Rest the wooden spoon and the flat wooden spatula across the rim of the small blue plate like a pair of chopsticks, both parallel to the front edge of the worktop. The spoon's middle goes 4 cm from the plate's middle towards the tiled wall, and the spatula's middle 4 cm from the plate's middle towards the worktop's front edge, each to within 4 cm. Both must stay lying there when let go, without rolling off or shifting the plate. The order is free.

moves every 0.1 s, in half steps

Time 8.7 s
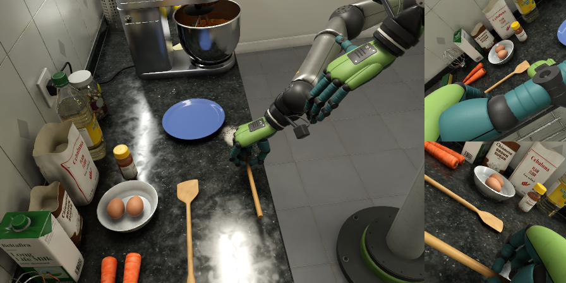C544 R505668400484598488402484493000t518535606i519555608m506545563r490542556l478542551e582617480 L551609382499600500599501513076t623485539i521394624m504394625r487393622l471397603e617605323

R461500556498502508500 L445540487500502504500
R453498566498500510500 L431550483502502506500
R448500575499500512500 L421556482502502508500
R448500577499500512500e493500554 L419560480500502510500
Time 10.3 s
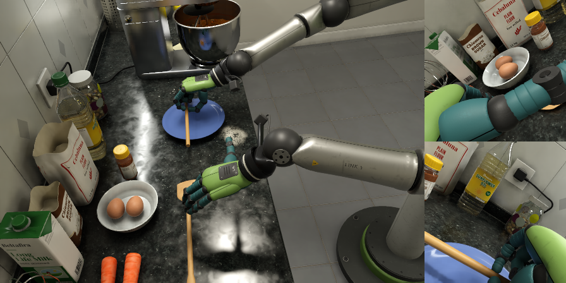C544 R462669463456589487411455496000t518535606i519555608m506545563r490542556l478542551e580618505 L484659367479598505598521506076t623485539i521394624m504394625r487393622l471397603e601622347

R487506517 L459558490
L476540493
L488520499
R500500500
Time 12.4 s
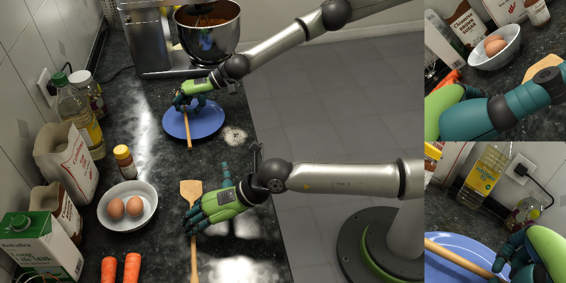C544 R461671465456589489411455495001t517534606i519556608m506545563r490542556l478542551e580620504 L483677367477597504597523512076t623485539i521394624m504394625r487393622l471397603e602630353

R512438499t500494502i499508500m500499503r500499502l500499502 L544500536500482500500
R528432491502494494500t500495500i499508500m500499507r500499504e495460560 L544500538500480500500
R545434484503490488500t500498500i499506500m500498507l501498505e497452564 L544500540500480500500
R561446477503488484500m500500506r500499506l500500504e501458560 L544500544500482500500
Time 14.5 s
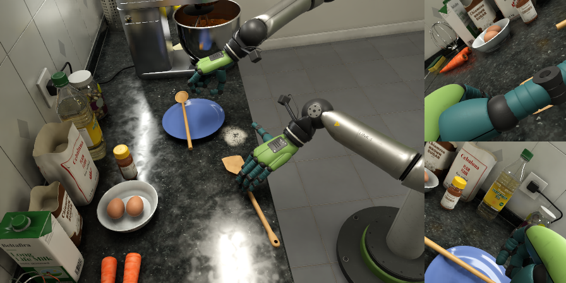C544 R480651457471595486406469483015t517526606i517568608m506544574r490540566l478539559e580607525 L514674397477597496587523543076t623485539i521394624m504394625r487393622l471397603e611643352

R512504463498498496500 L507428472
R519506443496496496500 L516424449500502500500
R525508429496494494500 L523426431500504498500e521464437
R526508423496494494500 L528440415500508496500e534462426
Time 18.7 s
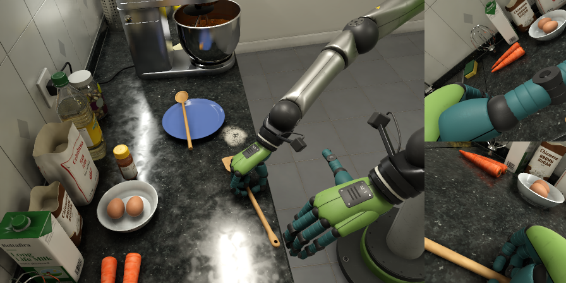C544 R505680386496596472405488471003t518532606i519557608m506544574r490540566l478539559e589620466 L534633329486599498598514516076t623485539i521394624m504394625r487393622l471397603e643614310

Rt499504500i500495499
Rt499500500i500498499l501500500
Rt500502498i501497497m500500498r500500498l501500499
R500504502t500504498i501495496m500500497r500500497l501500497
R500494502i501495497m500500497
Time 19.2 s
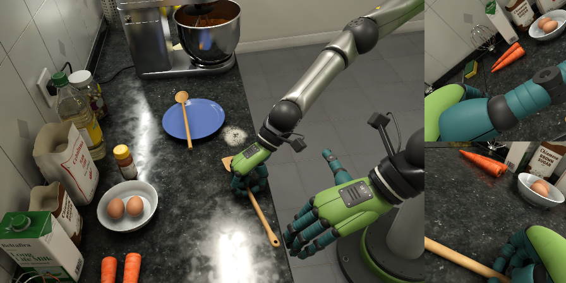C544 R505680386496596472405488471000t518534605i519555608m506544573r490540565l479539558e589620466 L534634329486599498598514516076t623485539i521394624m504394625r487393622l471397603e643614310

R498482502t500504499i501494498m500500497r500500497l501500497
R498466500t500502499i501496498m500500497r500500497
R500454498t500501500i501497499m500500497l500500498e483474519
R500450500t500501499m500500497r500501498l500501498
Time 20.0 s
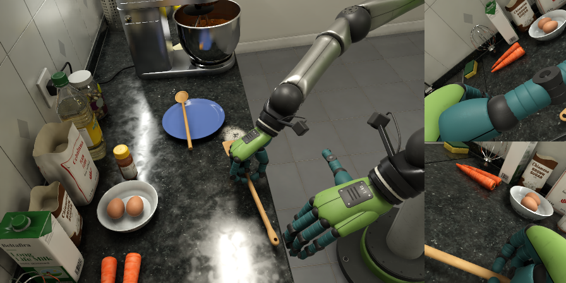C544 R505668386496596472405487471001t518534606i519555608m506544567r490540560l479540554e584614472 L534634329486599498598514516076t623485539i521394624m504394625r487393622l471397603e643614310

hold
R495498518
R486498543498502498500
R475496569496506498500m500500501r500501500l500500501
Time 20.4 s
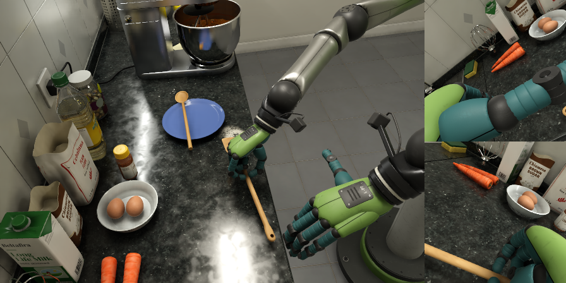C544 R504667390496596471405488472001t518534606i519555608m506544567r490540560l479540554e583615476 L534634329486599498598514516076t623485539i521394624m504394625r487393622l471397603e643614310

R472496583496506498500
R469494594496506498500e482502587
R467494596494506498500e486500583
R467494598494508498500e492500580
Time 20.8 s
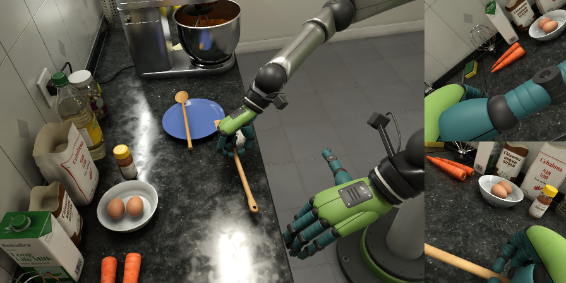C544 R497666409495595468403488477001t518534606i519555608m506544568r490541560l478540555e580616494 L534634329486599498598514516076t623485539i521394624m504394625r487393622l471397603e643614310

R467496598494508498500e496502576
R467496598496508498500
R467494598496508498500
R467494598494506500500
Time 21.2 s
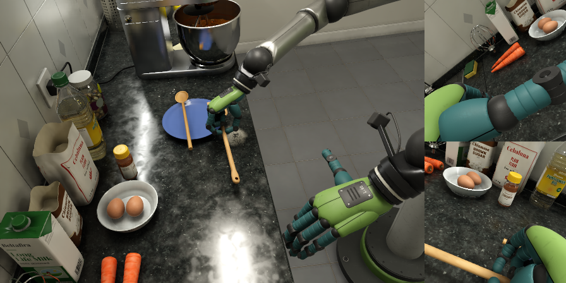C544 R490665430494593465402488483001t518534606i519555608m506544568r490541560l478540555e580616509 L534634329486599498598514516076t623485539i521394624m504394625r487393622l471397603e643614310

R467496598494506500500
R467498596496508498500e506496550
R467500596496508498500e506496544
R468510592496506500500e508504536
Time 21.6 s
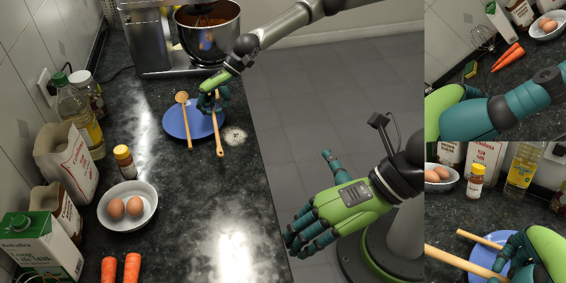C544 R483664451493592462401488489001t518534606i519555608m506544568r490541560l478540555e581616520 L534634329486599498598514516076t623485539i521394624m504394625r487393622l471397603e643614310

R472522583496504500500
R479524559
R486522541
R493512518
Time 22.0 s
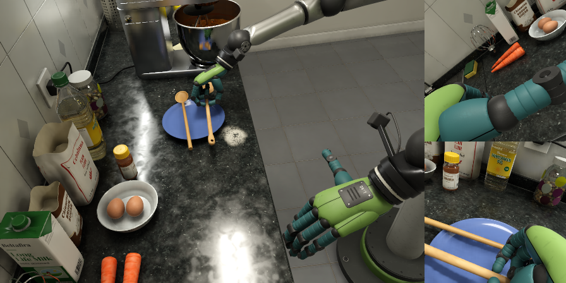C544 R479669466492591460401487491001t518534606i519555608m506544568r490541560l478540555e583619524 L534634329486599498598514516076t623485539i521394624m504394625r487393622l471397603e643614310

R498504504
hold
hold
R500510500498502500500
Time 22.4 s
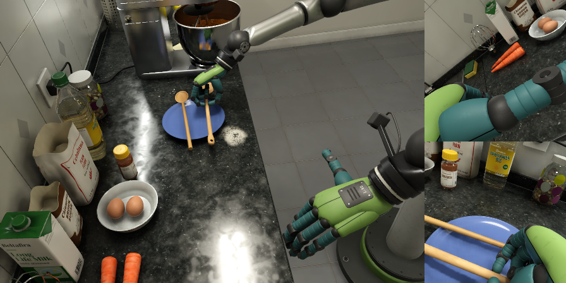C544 R479670466492591460401487491001t518534606i519555608m506544568r490541560l478540555e583619524 L534634329486599498598514516076t623485539i521394624m504394625r487393622l471397603e643614310

R500522498
R500524498496500498500
R500516498
R500510502
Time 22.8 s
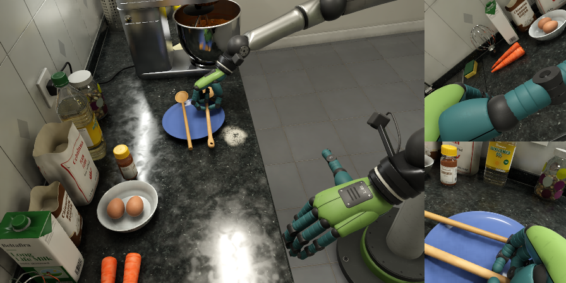C544 R479674466492590458401488492001t518534606i519555608m506544568r490541560l478540555e583622522 L534634329486599498598514516076t623485539i521394624m504394625r487393622l471397603e643614310

hold
hold
hold
Ri500498499
Rt501500500i500499500
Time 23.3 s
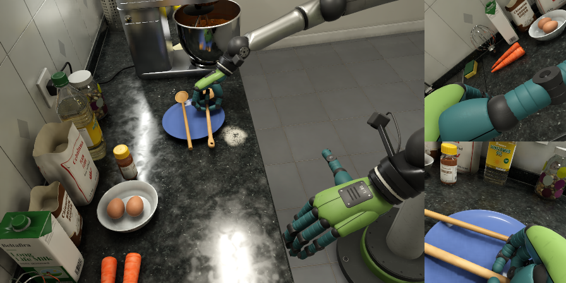C544 R479675466492590458401488492001t518534606i519555608m506544568r490541560l478540555e583622522 L534634329486599498598514516076t623485539i521394624m504394625r487393622l471397603e643614310

Rt500499500i500501500
Rt500498500i500502500
Rt500497500i500503500
Rt500494501i499508499m500500502r500500502l500500501
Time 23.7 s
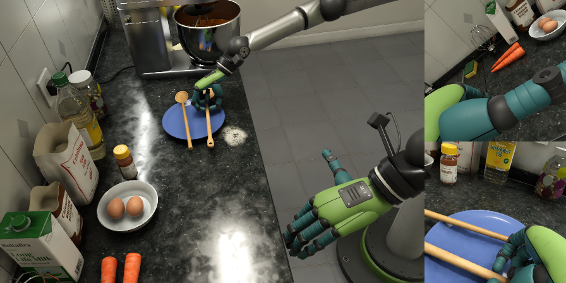C544 R479674466492590458401488492004t518532606i519557609m506544568r490541560l478540555e583622522 L534634329486599498598514516076t623485539i521394624m504394625r487393622l471397603e643614310

Ri499508499l500499503
Rt499498500m500500505l501498503
Rr500500502l501499503
Rm500500504
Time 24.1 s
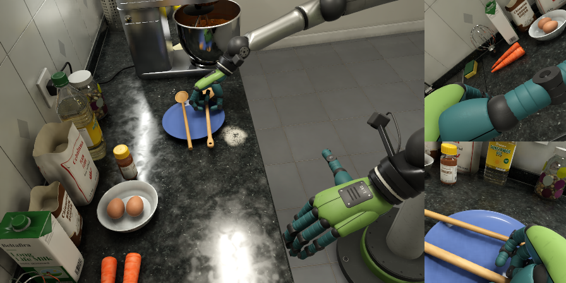C544 R479674466492590458401488492012t518528607i518565608m506544572r490541563l479539558e583622522 L534634329486599498598514516076t623485539i521394624m504394625r487393622l471397603e643614310

R500492502r500500502
R502480508r500500502l500500501
R503458512
R503436512r500499501
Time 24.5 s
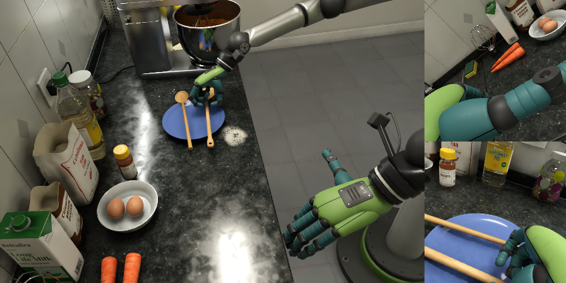C544 R479670467492590458401488492011t517528606i518566608m506544574r490541565l479539559e584620525 L534634329486599498598514516076t623485539i521394624m504394625r487393622l471397603e643614310

R511424512508502498500r500499501e498452534
R527422519522502495500
R537436528532502494500
R540448530536502494500
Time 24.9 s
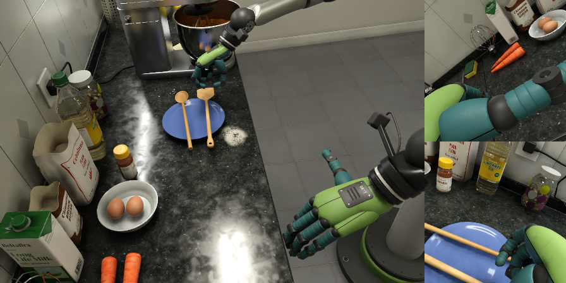C544 R484654472494595471401491492011t517528606i518566608m506544574r490540566l479539559e583609533 L534634329486599498598514516076t623485539i521394624m504394625r487393622l471397603e643614310

R540458530536502492500
R539462526534502492500
R533470524528502493500
R523478517522500495500
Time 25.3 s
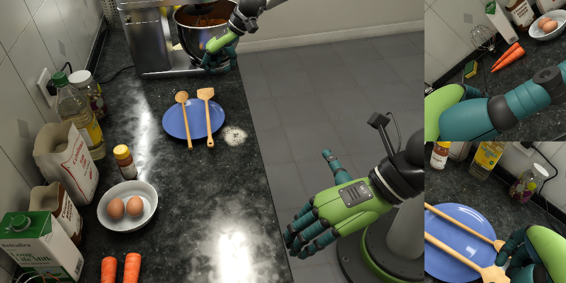C544 R492646478498600494400498493011t517528606i518566608m506544574r490540566l479539560e584600537 L534634329486599498598514516076t623485539i521394624m504394625r487393622l471397603e643614310

R514486509514500497500
hold
hold
R500500500500500498500
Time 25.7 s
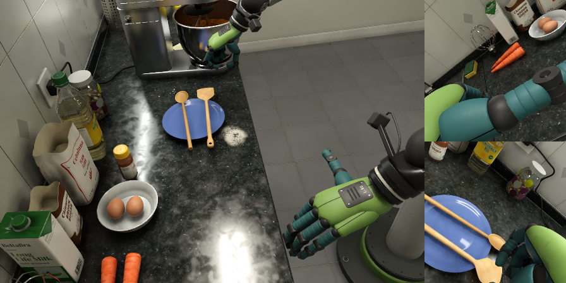C544 R494644480499600500400499493011t517528606i518566608m506544574r490540566l479539560e584598537 L534634329486599498598514516076t623485539i521394624m504394625r487393622l471397603e643614310

R500500500
hold
hold
hold
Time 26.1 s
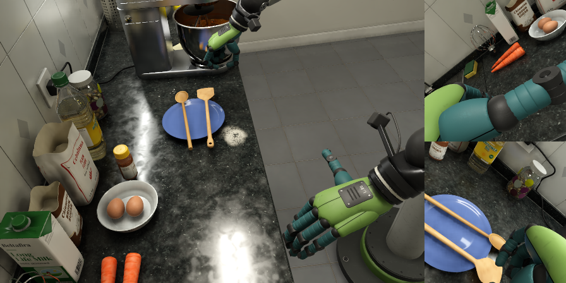C544 R494644480500600500400500493011t517528606i518566608m506544574r490540566l479539560e584598537 L534634329486599498598514516076t623485539i521394624m504394625r487393622l471397603e643614310

hold
hold
hold
hold
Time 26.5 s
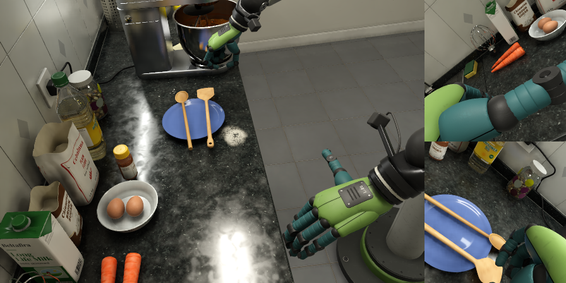C544 R494644480500600500400500493011t517528606i518566608m506544574r490540566l479539560e584598537 L534634329486599498598514516076t623485539i521394624m504394625r487393622l471397603e643614310

done
